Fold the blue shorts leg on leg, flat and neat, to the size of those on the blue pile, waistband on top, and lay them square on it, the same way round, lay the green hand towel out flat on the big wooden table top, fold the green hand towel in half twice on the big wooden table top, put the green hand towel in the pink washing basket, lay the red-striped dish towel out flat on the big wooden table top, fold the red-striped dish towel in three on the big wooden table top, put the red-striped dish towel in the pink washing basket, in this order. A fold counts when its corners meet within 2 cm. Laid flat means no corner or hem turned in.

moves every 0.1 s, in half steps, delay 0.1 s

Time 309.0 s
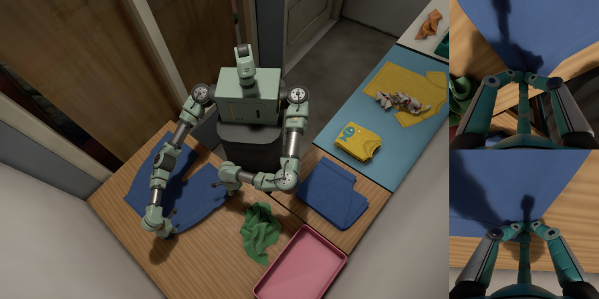C562 R375844314500600501538501407001t500493647i506506647m492506644e382784385 L458844367500600500433500574002t500508646i510496644m493495647e522766346

R513488496494502499500 L511482494
R515484492492502499500 L514476490
R520480489490500498500 L516472487
R522478488490500498500 L519468485
R525478486490500498500 L521466485
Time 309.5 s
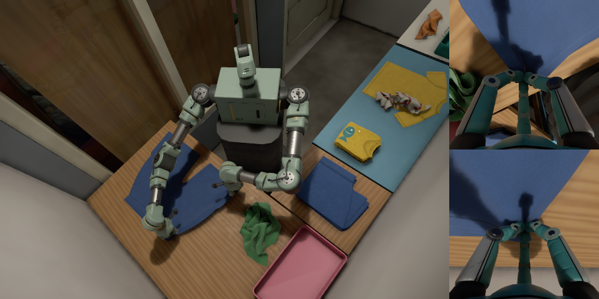C562 R378842312501600495537495407001t500493647i506506647m492506644e381785386 L460840364500600500433500574002t500508646i510496644m493495647e525763345

R525478486489500496500 L521464485
R525478484489500496500 L521466485
R523478486489500496500 L521466485
R523478486489500496500 L521466485
R523478486488500498500 L521464485
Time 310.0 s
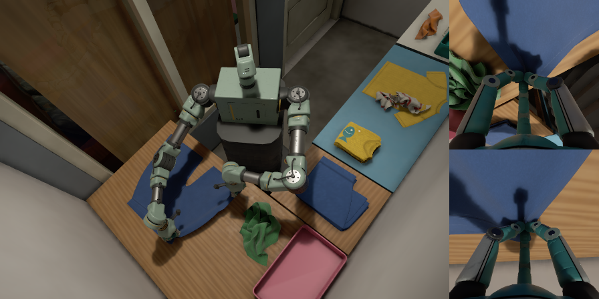C562 R383838308504599488537487408000t500493647i506506647m493506644e381785386 L464833361500600500433500574002t500508646i510496644m493495647e531757344

R523478486488500498500 L521464483
R523478486488500498500 L519464483
R525478486489500496500 L519466485
R525480486489500496500 L519466485
R525480486489500496500 L521466485
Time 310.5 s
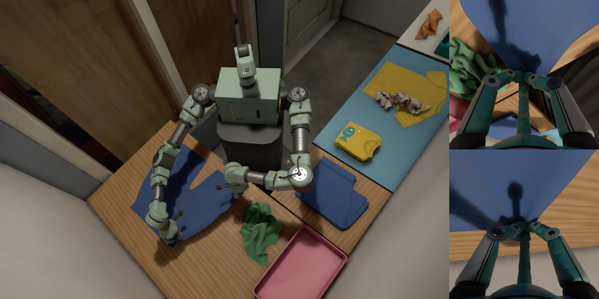C562 R387834304506598479537478409000t500493647i506506647m493506644e380786387 L468826357500600500433500574002t500508646i510497644m493495647e535751344

R525478484489500496500 L521466485
R523480486490500498500 L521468485
R520482487490500498500 L516470489
R515484492 L514476490
R511488496494500497500 L509482493
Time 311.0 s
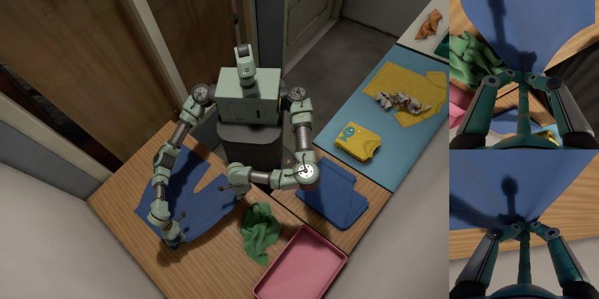C562 R392831300508596472536471411000t500493647i506506647m493506644e381786387 L471820354500600500433500574002t500508646i510497644m493495647e540747344

L507490497
L504494501
hold
hold
R504496503
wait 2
R502492502 L501492504
R499488504 L496486510
